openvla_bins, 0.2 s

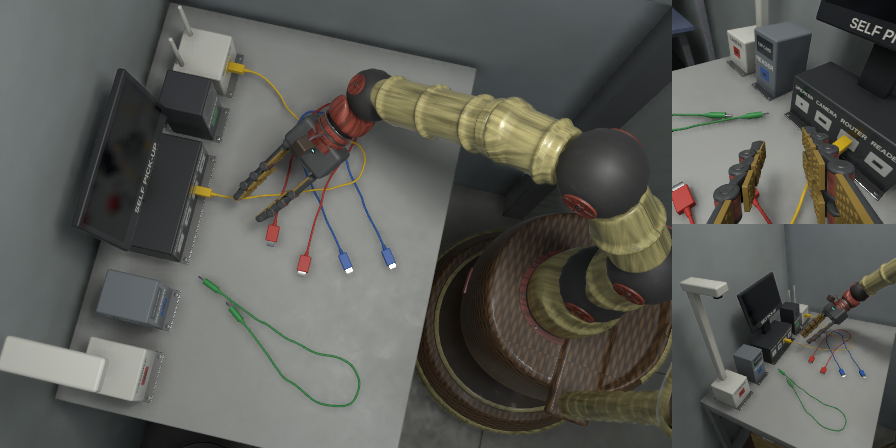R -134 -39 1420, -69 58 43, -63 -78 5, 38. Camera 1491, 0 -20 -98

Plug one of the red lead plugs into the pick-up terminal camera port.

135 131 128 132 124 99 73
